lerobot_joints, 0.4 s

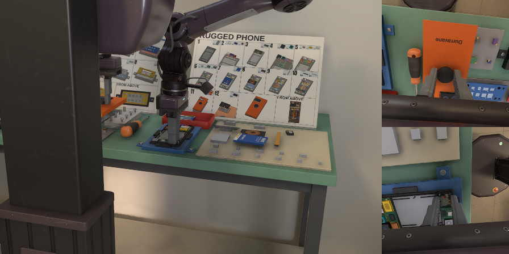R joints 77 26 -110 107 -68 -19 80, 352 -73 883, 0 0 -100, -100 1 0, 19. L joints 78 43 -96 109 -79 -13 155, 411 158 953, 0 0 -100, 0 100 0, 28. Torso joints 840. Base. Camera -723 -377 1283, 92 22 -31, 24 -97 2
{"right_j1.pos": 77.0, "right_j2.pos": 26.2, "right_j3.pos": -110.5, "right_j4.pos": 107.2, "right_j5.pos": -67.9, "right_j6.pos": -18.7, "right_j7.pos": 79.9, "right_grip.pos": 17, "left_j1.pos": 78.0, "left_j2.pos": 43.3, "left_j3.pos": -95.7, "left_j4.pos": 109.3, "left_j5.pos": -79.5, "left_j6.pos": -13.2, "left_j7.pos": 155.3, "left_grip.pos": 26, "t1.pos": 840.1, "forward.pos": 0.0, "left.pos": 0.0, "turn_left.pos": 0.0}

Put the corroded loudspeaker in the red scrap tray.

{"right_j1.pos": 79.9, "right_j2.pos": 27.3, "right_j3.pos": -108.0, "right_j4.pos": 107.8, "right_j5.pos": -70.9, "right_j6.pos": -15.3, "right_j7.pos": 79.8, "right_grip.pos": 0, "left_j1.pos": 78.0, "left_j2.pos": 43.3, "left_j3.pos": -95.7, "left_j4.pos": 109.3, "left_j5.pos": -79.5, "left_j6.pos": -13.2, "left_j7.pos": 155.3, "left_grip.pos": 0, "t1.pos": 840.0, "forward.pos": -0.1, "left.pos": 0.0, "turn_left.pos": 0.0}
